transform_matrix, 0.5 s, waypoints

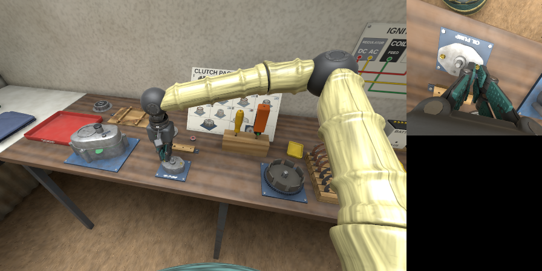R 623 86 64, 1 0 -100, 30 95 1, 8. Base. Camera 134 -9 571, 75 -8 -65, -11 -99 0
matrix: -0.953 0.302 0.008 0.623 0.302 0.953 0.004 0.086 -0.007 0.006 -1.000 0.064; gripper: 0.008
base: 0.000 0.000 0.000

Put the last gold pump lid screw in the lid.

matrix: -0.953 0.302 0.007 0.624 0.302 0.953 0.004 0.085 -0.006 0.006 -1.000 0.061; gripper: 0.000
